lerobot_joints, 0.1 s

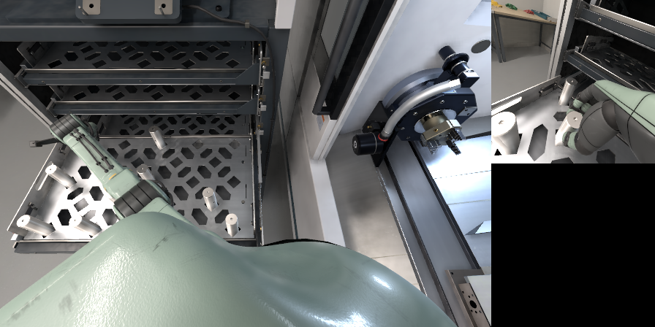R joints -94 52 45 -7 -58 36, 12 829 121, -25 10 -96, 42 91 -1, 30, tips 19 32 148, 31 81 150, 8 82 150, -13 50 68. Torso joints 658. Base. Head 45 57. Camera 80 53 811, 38 38 -84, 71 -71 0
{"j1.pos": -93.9, "j2.pos": 51.6, "j3.pos": 45.3, "j4.pos": -6.9, "j5.pos": -58.3, "j6.pos": 35.8, "grip.pos": 26, "thumb_x.pos": 18.5, "thumb_y.pos": 32.3, "thumb_z.pos": 148.2, "index_x.pos": 31.0, "index_y.pos": 81.1, "index_z.pos": 149.6, "middle_x.pos": 8.0, "middle_y.pos": 81.8, "middle_z.pos": 150.4, "ring_x.pos": -13.3, "ring_y.pos": 50.3, "ring_z.pos": 68.4, "t1.pos": 658.0, "forward.pos": 0.0, "left.pos": 0.0, "turn_left.pos": 0.0, "pan.pos": 44.9, "tilt.pos": 57.1}

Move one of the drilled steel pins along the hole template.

{"j1.pos": -94.0, "j2.pos": 51.6, "j3.pos": 51.8, "j4.pos": -6.5, "j5.pos": -64.3, "j6.pos": 35.2, "grip.pos": 13, "thumb_x.pos": 22.1, "thumb_y.pos": 56.9, "thumb_z.pos": 140.7, "index_x.pos": 29.0, "index_y.pos": 69.6, "index_z.pos": 146.6, "middle_x.pos": 7.8, "middle_y.pos": 67.7, "middle_z.pos": 145.2, "ring_x.pos": -13.3, "ring_y.pos": 51.3, "ring_z.pos": 67.3, "t1.pos": 658.7, "forward.pos": 0.1, "left.pos": 0.0, "turn_left.pos": 0.0, "pan.pos": 44.9, "tilt.pos": 57.1}
